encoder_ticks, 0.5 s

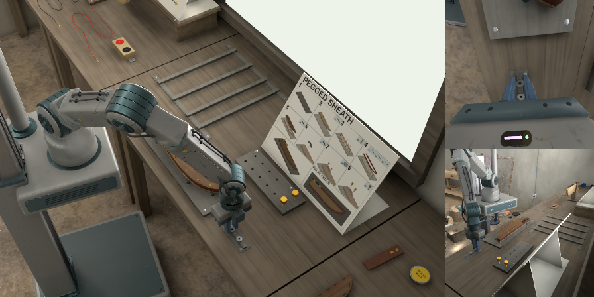R joints 62 52 25 101 -35 36 -119, 436 -360 824, 0 0 -100, 98 22 0, 17. Torso joints 553. Base. Camera 106 -1191 2190, 23 62 -75, 94 -35 -1
2757,2634,2337,3195,1647,2456,699,17,553,0,0,2048

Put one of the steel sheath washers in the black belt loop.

2739,2526,2364,3307,1675,2451,750,0,553,0,0,2048
